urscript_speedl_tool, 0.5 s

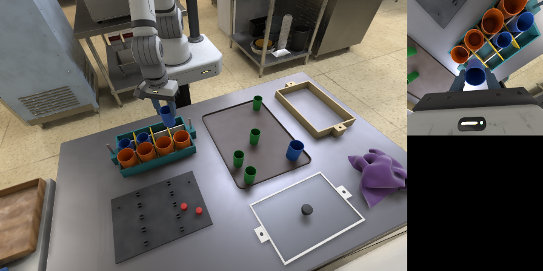R -164 483 524, 1 100 0, -96 1 29, 45. Base. Camera 649, -5 76 65, 100 7 0

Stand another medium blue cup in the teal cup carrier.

speedl(in_tool([0.025, 0.062, 0.090, 0.00, 0.00, 0.00]), a=5)
rq_move(179)
set_base([0.000, 0.000, 0.000])
